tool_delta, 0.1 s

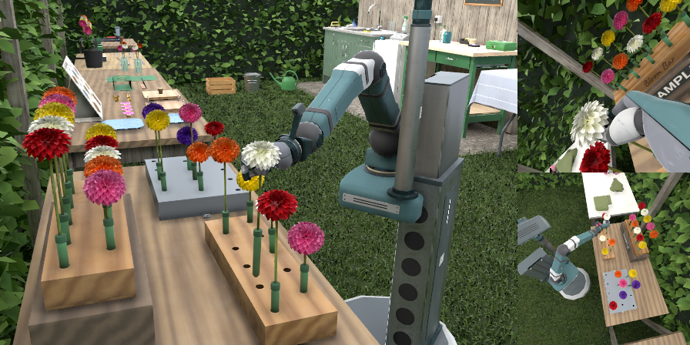R 5 319 900, 4 -2 -100, -97 22 -5, 0, tips 15 41 125, 17 52 126, 6 44 70. Base. Camera 581, 0 34 94, 100 -1 0

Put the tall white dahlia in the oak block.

R496499501500500500501t501506498i501495499m500500500 B500500500
